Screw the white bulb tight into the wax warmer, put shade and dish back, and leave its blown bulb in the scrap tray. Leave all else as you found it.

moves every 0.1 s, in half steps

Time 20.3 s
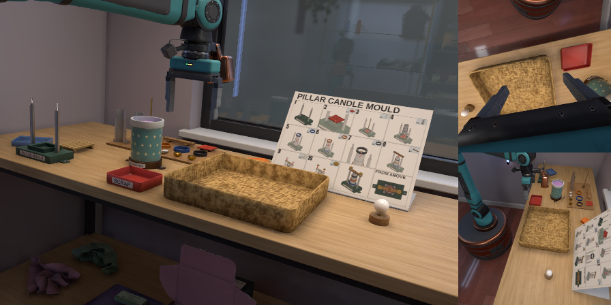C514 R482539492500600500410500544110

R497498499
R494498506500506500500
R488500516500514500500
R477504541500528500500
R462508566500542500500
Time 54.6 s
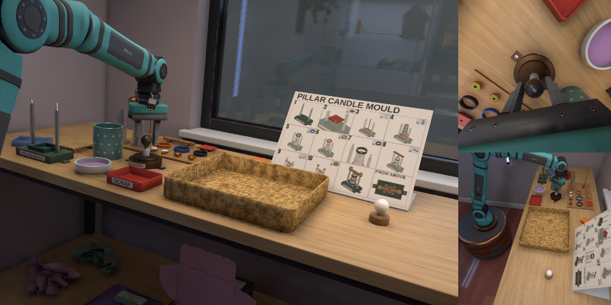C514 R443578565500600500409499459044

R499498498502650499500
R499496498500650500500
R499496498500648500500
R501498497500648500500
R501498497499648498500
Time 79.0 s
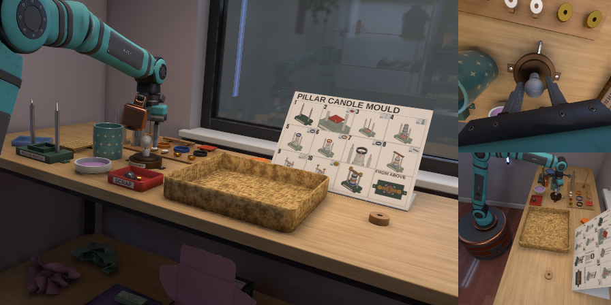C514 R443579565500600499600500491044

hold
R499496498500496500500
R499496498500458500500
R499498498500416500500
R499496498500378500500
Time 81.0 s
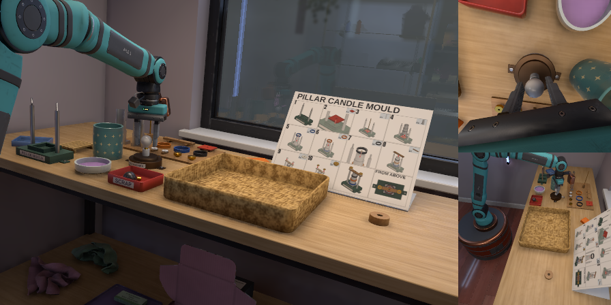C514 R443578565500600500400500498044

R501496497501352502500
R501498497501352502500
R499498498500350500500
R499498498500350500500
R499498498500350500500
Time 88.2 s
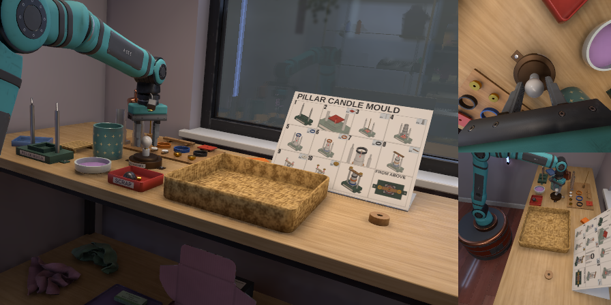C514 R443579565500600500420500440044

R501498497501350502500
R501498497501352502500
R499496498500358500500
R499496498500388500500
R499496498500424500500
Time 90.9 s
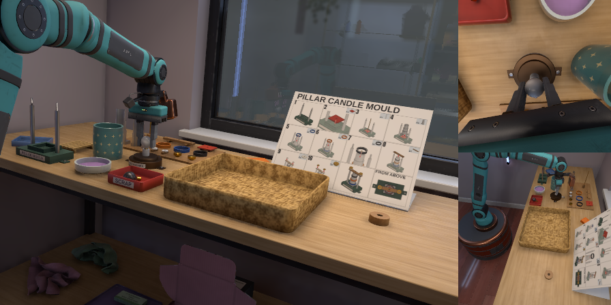C514 R443579565500600501405500530033

R501498496500650500500
R501498496500648500500
R501498496500648500500
R501498496500648500500
R501498496500650500500
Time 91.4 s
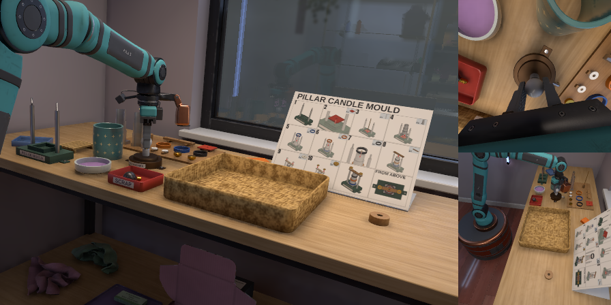C514 R443579565500600501489500599033

R501498496500650500500
R501498497500650500500
R501498497500648500500
R501498497500648500500
R501498497500648500500
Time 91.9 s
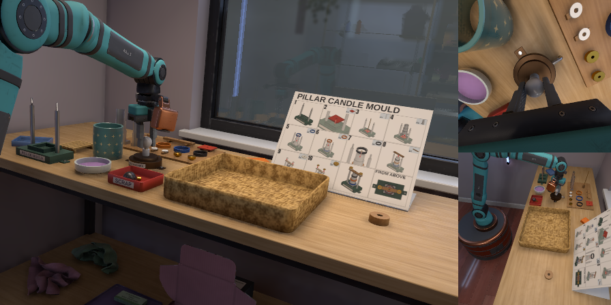C514 R443579565501600500574500568033

R501498497500644500500
R501498497500614500500
R499498498500580500500
R500498500501544502500
hold
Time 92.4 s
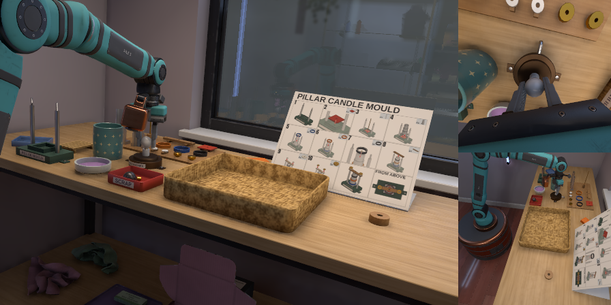C514 R443579565500600499600500493033

hold
R501498497500508500500
R501498497500506500500
hold
R501498497500504500517
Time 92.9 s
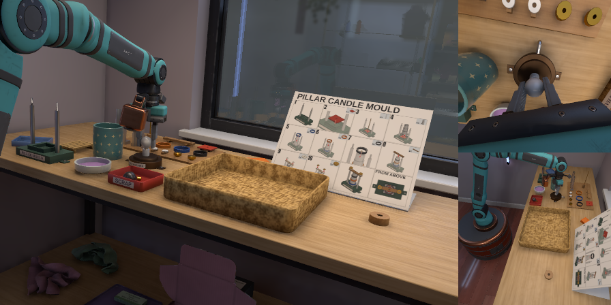C514 R443579565500600499600500491033

hold
hold
R499496498
hold
hold
hold
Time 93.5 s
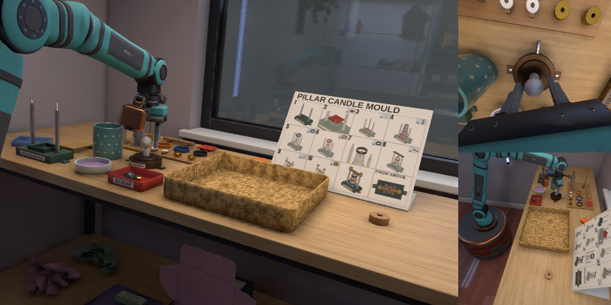C514 R443579565500600499599500489050

R499486498500498500500
R499470498500494500500
R496442499500490500500
R487418504500486500500
R462406514500484500500
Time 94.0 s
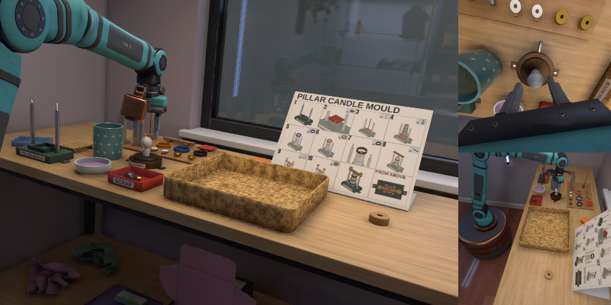C514 R442570565500600499600500494050

R434406525500482500540
R406422534500480500540
R387440541500480500540
R378464544500480500528
R378484544501482502500
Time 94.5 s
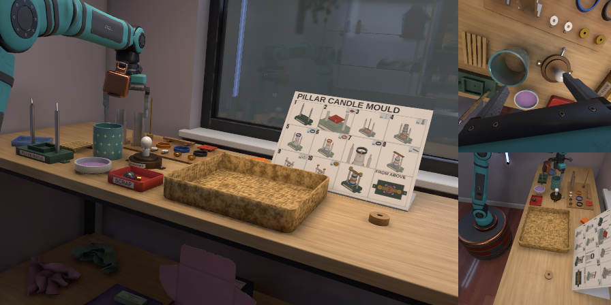C514 R422557573501600499600499508110

R396508537501482502500
R422526526503482501500
R456536514503484501500
R481536506502488499500
R494524500500492500500
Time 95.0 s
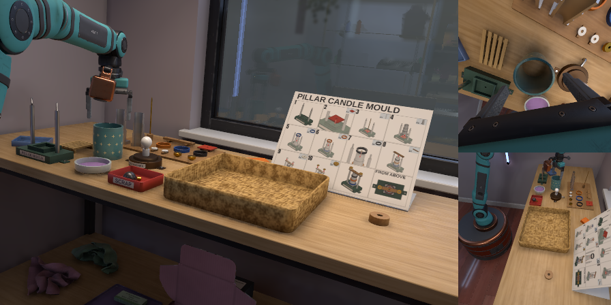C514 R410563578501600500598500519110

hold
R499504498
hold
hold
hold
R501508497
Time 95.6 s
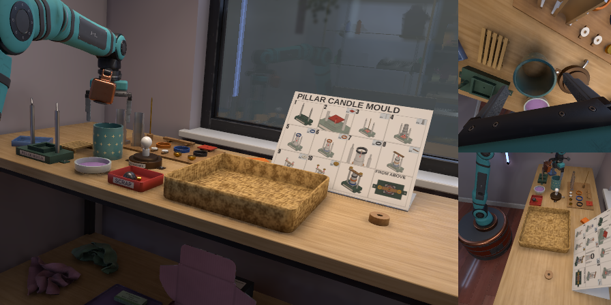C514 R409564578501600499598500520110

R501520497
R501542497
R501556497
R501556497
R499544498
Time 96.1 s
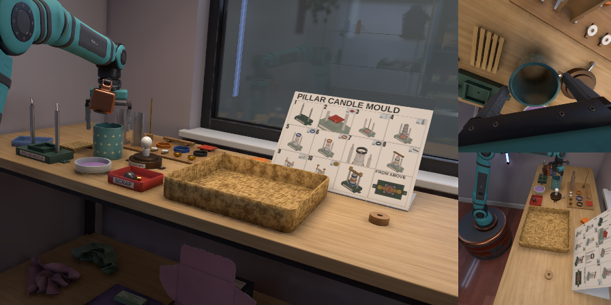C514 R409571578500600499598500520110

R499526498
hold
hold
R501496497500500500472
R501496497
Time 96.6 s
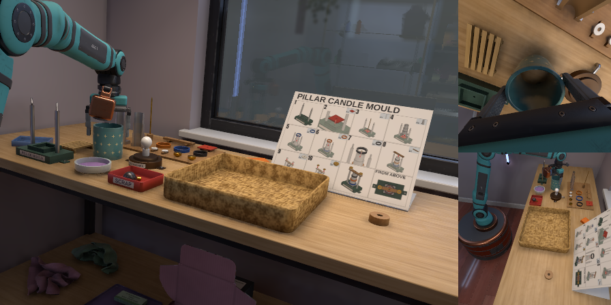C514 R409576578501600499598500520098

hold
hold
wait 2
R501484497
R501468497
R507438496
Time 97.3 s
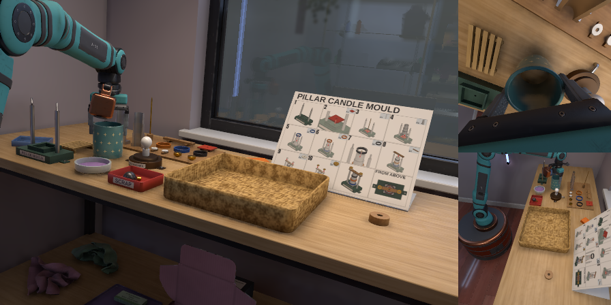C514 R409574578501600499598500520094

R516410491503498501500
R535388485503496501500
R554380477500494500500
R574386469500494500500
R589400464500494500500
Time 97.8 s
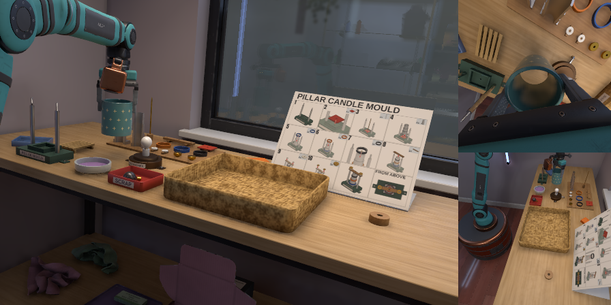C514 R418553574500600499597500523094

R602424458500494500500
R612454455500494500500
R606500457500494500500
R592540461500494500500
R568574470
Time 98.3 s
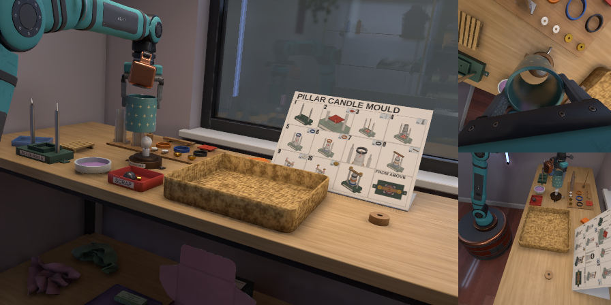C514 R439551566499600500596501527094

R544590480499494498500
R524580488
R508560493
R503532495500498500500
hold
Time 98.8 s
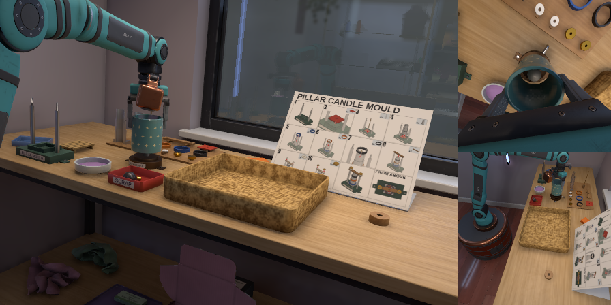C514 R443564565500600499595500530094

hold
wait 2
R499504498
R499512498
R499520498
R499524498
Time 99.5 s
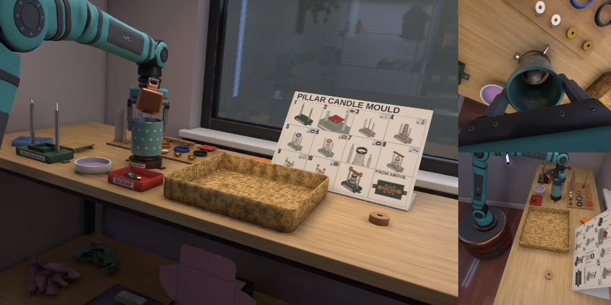C514 R443567565500600499595500530094

R499522498
R499518498
R499510498
hold
hold
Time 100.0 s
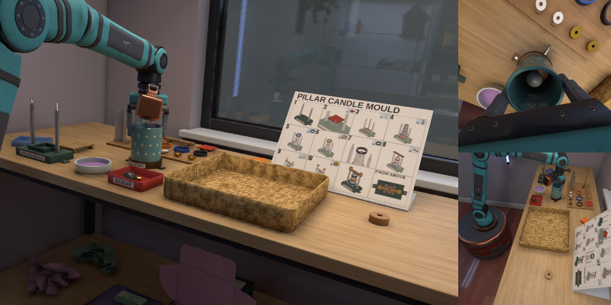C514 R443571565500600499595500530094

hold
R499498498500500500516
hold
hold
hold
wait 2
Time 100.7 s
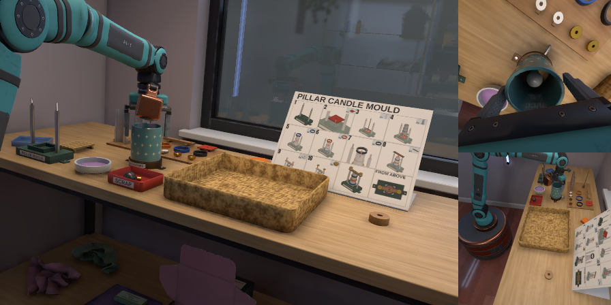C514 R443571565500600499595500530110

R501486497
R499470498
R499438498
R496412495
R485392486
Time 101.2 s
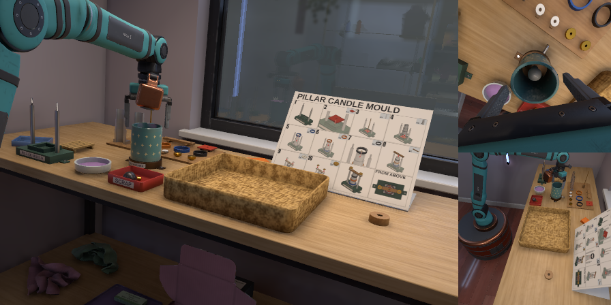C514 R443561564500600499595500530110

R470392472
R448418453
R430454436
R416498426
R410532421
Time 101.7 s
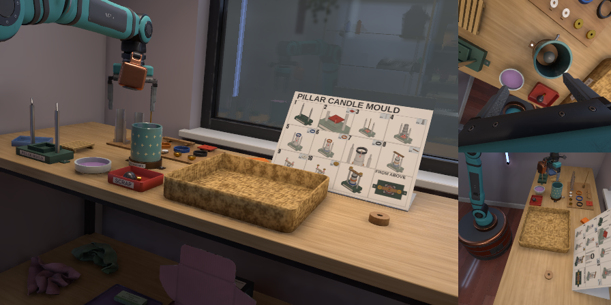C514 R430550554500600499595500530110

R413562422
R419580427
R427594433
R433604439
R447608450
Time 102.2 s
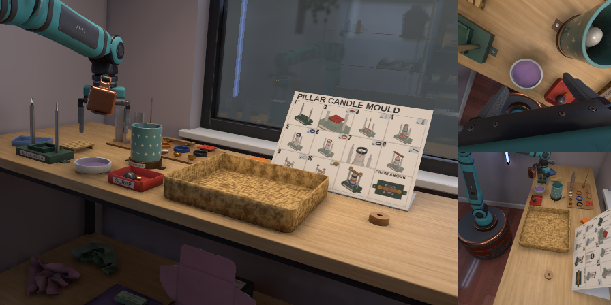C514 R415568541501600499595500530110

R458604461
R473584475
R485560486
R494532494
R499514496
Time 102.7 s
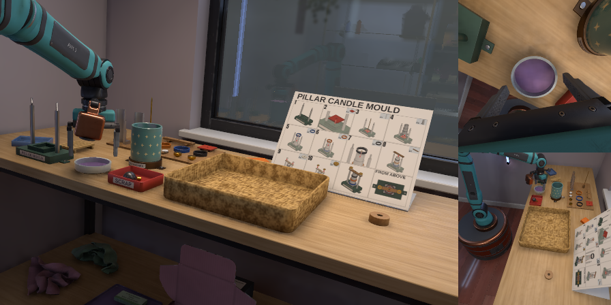C514 R410582537500600499595500530110

hold
hold
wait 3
R499506498
R499516498
R499532498
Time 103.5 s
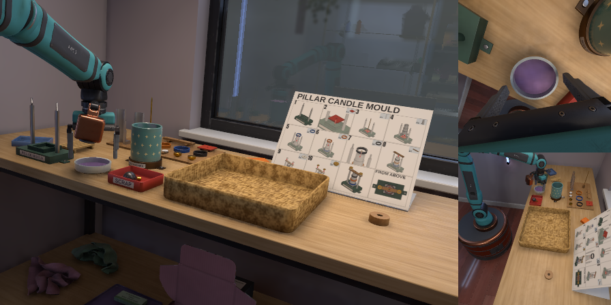C514 R410584537500600499595500530110

R499542498
R499542496
R499532496
R501518497
R501508497
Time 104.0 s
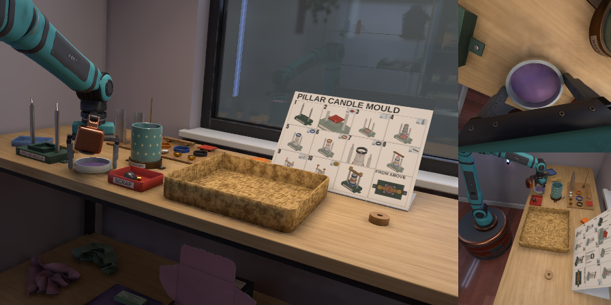C514 R410592537500600499595500530110

hold
R499498498502500499480
hold
hold
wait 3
R501484497
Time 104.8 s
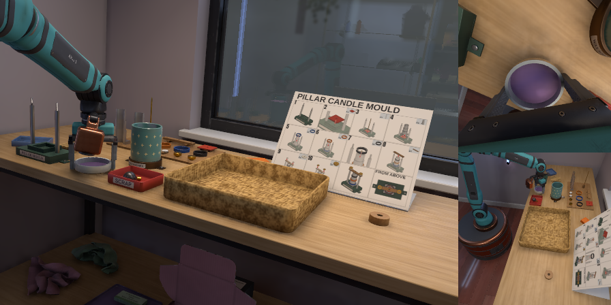C514 R410592537500600500595500530101

R501468497500498500500
R502434499500488500500
R508406504500478500500
R516380512500466500500
R527368519500460500500
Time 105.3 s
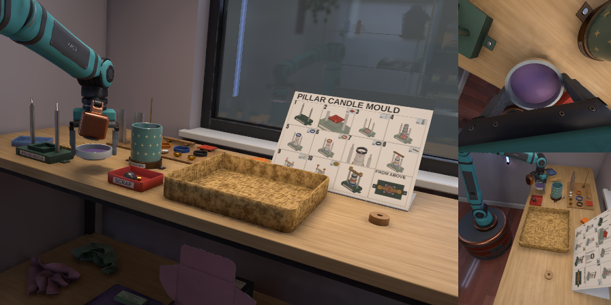C514 R411579537500600500592500539101

R540370534500454500500
R554376544500452500500
R570392558500452500500
R582408569500452500500
R595434577500452500500
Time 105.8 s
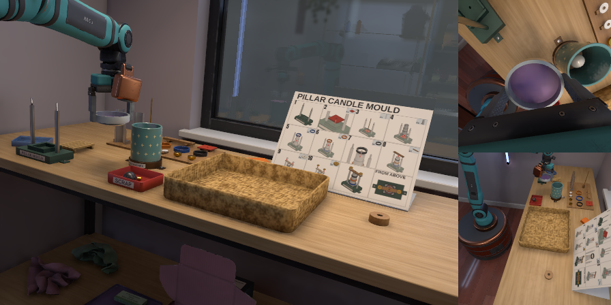C514 R420557546500600499576500565101

R600456584502452499500
R599486582502452499500
R590508574502454499500
R565526553502460499500
R539530530502470499500
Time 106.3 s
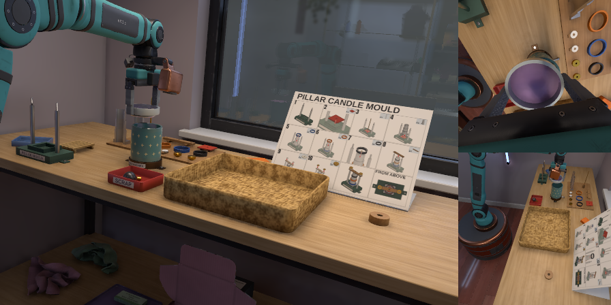C514 R440552562500600499551500586101

R516522512502482499500
hold
R502502499500496500500
R499498498
hold
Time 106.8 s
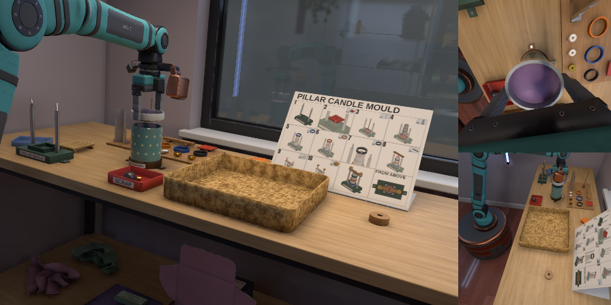C514 R443556565500600500541500591101

hold
hold
R499504498
R501512497
R501520497
R501524497
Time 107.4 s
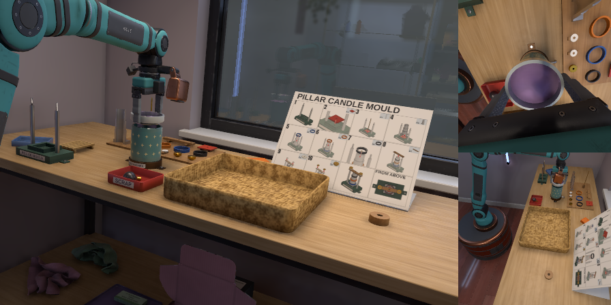C514 R443559565500600500541500591101

R499522498
R499520498
hold
hold
hold
hold
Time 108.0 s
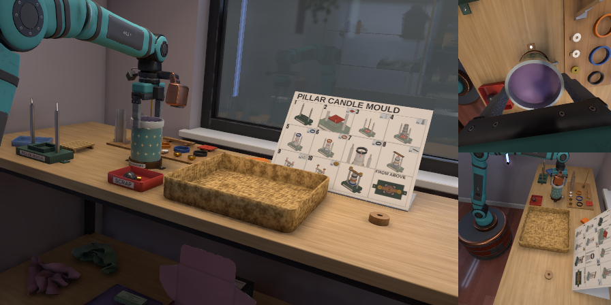C514 R443562565500600500541500591101

R499498498500500500510
hold
hold
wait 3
R501486497
R501470496
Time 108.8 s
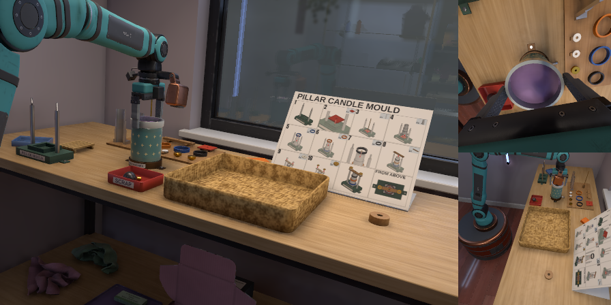C514 R443562565500600500541500591110

R497442490
R495420483
R489408466
R486408454
R486426454
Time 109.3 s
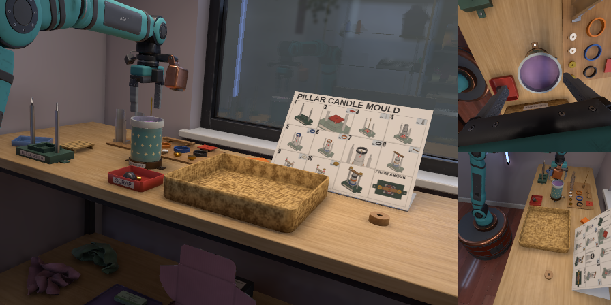C514 R442548561500600500541500591110

R489444464
R495468478
hold
hold
hold
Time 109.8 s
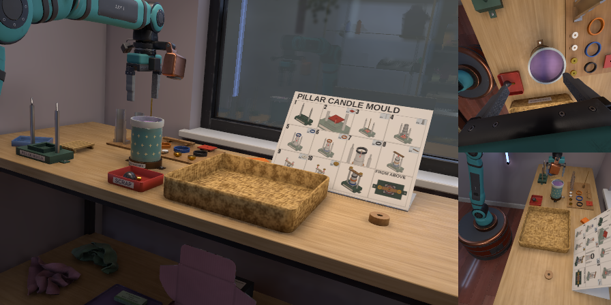C514 R440541556500600500541500591110

hold
hold
hold
hold
hold
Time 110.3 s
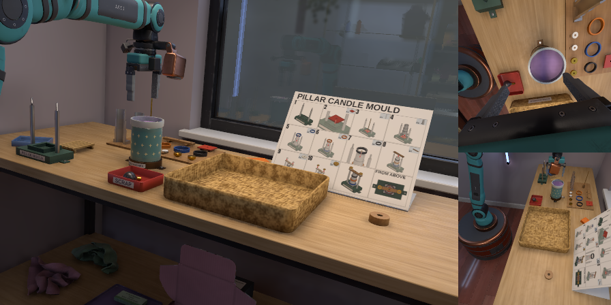C514 R440541556500600500541500591110

hold
hold
hold
hold
hold
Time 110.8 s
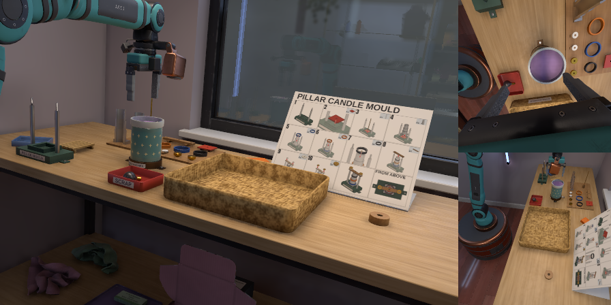C514 R440541556500600500541500591110

done
